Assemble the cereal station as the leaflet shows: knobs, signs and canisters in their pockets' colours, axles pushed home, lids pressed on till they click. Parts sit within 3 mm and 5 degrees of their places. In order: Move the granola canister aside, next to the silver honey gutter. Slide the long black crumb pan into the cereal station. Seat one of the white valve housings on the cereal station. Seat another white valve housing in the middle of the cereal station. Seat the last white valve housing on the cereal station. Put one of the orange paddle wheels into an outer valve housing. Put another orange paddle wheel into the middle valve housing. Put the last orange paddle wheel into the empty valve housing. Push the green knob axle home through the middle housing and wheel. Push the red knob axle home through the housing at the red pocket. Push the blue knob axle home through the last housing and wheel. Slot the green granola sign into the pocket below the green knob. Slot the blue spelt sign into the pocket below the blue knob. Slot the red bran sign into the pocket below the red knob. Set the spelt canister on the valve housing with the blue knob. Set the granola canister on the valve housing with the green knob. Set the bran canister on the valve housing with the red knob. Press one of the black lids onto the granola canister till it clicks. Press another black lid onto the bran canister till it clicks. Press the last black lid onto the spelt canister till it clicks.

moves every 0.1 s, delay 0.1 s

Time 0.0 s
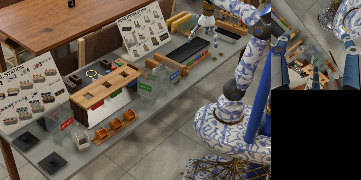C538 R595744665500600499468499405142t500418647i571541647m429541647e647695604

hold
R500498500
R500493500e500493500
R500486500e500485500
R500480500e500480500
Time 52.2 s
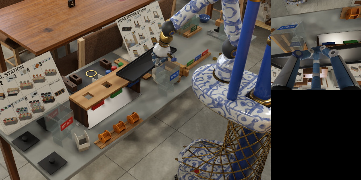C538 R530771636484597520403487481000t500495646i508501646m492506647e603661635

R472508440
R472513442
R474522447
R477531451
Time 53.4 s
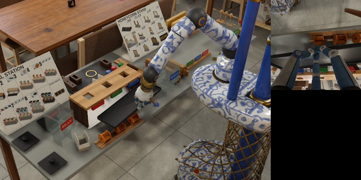C538 R511806595484597520403488481000t500495646i508501646m492506647e570687611

hold
hold
R495502504501500504500
R490507508502500507500
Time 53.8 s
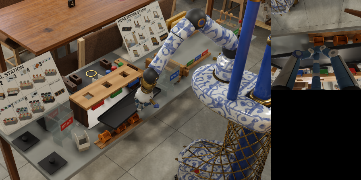C538 R511806595483597520403487481000t500495646i508501646m492506647e571687611

R488512511502500506500
R489515511
R493515509
R497513505
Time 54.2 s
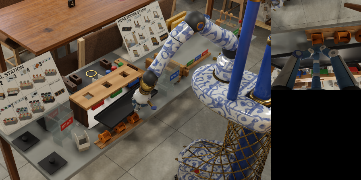C538 R506812599477595521404481481000t500495646i508501646m492506647e568691609

R499507501500500501500
hold
hold
hold
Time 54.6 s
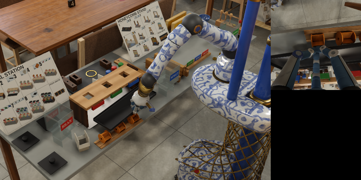C538 R506815600477595521404481481000t500495646i508501646m492506647e567692608

R498498502500500500500
R496498504
R494498506
R493498508
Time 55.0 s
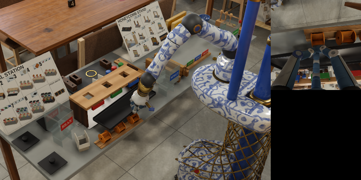C538 R504815601477595521404481481000t500495646i508501646m492506647e566692610

R493499508
R494499507
R495499506501500500500
R497499506
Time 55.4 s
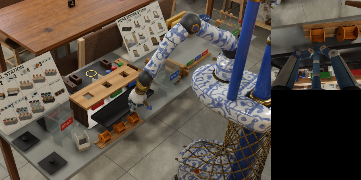C538 R501815604477595521404481481000t500495646i508501646m492506647e565693612

R501499508
R503499510
R499499508500502501500
R494499505500503500500
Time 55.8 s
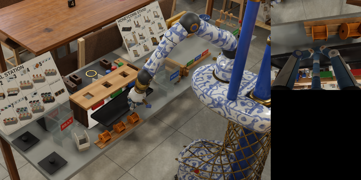C538 R501815607478595521404482481000t500495646i508501646m492506647e564693613

R492501503500504500500
R491502503500504500500
R491504502501503501500
R492504501
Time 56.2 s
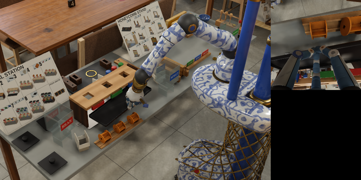C538 R498816609480595522403482487000t500495646i508501646m492507647e562696614

R495503500
hold
hold
hold
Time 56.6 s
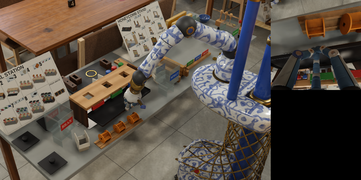C538 R496817609479595523403482487000t500495646i508501646m492507647e561697614

R498503501500501501500
R495507503500501502500
R493510506500501502500
R493512507500501501500
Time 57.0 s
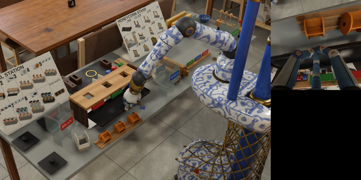C538 R494820610478595523403480488000t500495646i508501646m492506647e560699614

R492514508
R491516509
R492515508
R493514508
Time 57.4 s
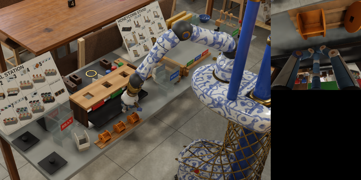C538 R491826613478595522403480489000t500495646i508501646m492507647e556706615

R494512507
R494509506
R496507504
R498505502
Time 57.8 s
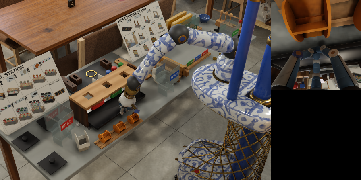C538 R488831616478595522403480489000t500495646i508501646m492507647e553710616

R500503501
hold
hold
R500500500t500516490i478490485m522485484
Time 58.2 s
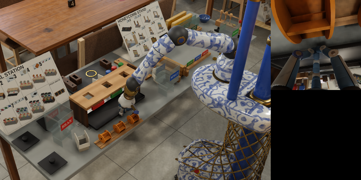C538 R488833616478595522403480489000t500495646i508501646m492507647e553711616

R500500500500500500500t500506497i492496496m508495496
Rt500499500i501500500m499500500
Rt500499500i501501500m499500500
Rt500498499i502501499m499501499
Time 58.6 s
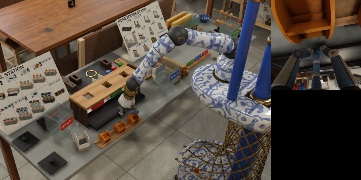C538 R488833616478595522403480489003t500493646i509502647m491507648e553711616

Rt500498499m499501499
Rt500494500i504502500m496502499
Rt500493500i504504500m494502499
Rt500494501i503504501m496500500
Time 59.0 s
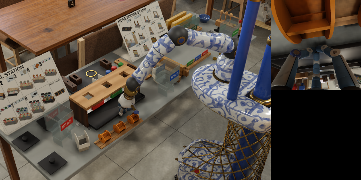C538 R488833616478595522403480489009t500489646i512503646m488509647e553711616

Rm499499500
Ri500502500
Rt500499500
R500499500500499500500t500499500i500501500
R499500502502491499500
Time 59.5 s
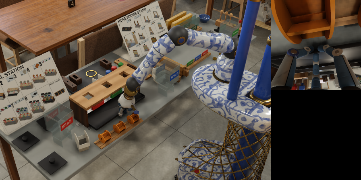C538 R488833616478595522403480489015t500485646i514507646m486508647e553711616

R497500504504483497500
R497501505505485499500
R497500504506493503500i500501500
R498500502506498505500
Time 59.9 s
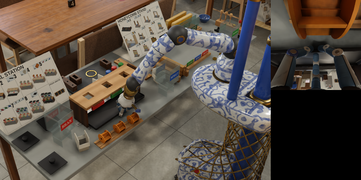C538 R487833618475594523406482470016t500484646i514507646m486508647e553711615

R498499501506500506500
R499498502504500505500
R500496500
R501494499
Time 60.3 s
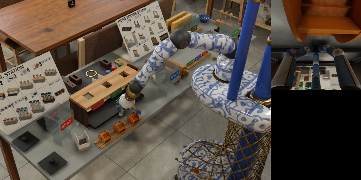C538 R486832618468590529408478468016t500484646i514508647m486508647e556711609

R500494499
R500494500499503501500
R500494501497508502500
R500495501496513504500
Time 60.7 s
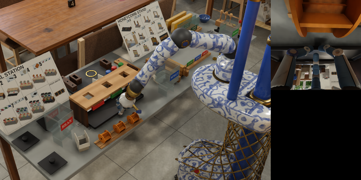C538 R486830618468590529407476471016t500484646i514508647m486508647e556709609

R499496501495515505500
R500497501494516505500
R500498501494517506500
R499499501494517506500
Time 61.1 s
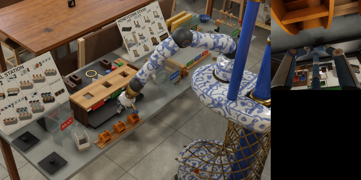C538 R486828619468590529405468494016t500484646i514508647m486508647e557709607

R499500500494517506500
R499499501494517506500
R500499501494517506500
R500500501494518506500
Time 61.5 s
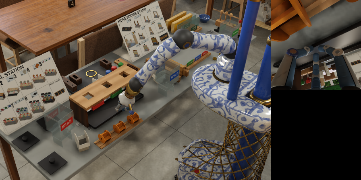C538 R485828619468590530410461521016t500484646i514508647m486508647e558709605

R500501501494517505500
R499502500494516505500
R499503501495516506500
R499504501495516506500
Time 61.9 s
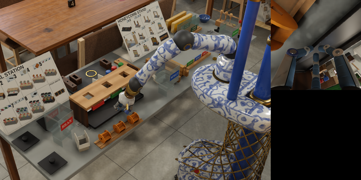C538 R485829619468590530422457546016t500484646i514508647m486508647e559711603

R499504501495514505500
R500505500496510503500
R500506500
R499505501500501501500
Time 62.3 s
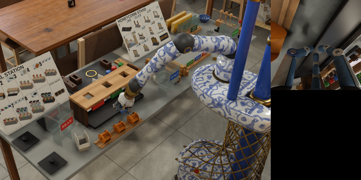C538 R485831619468590530435457562016t500484646i514508647m486508647e558713601

R498502503502500503500
R497499503503500503500
R497499503503500503500
R496500504502500502500
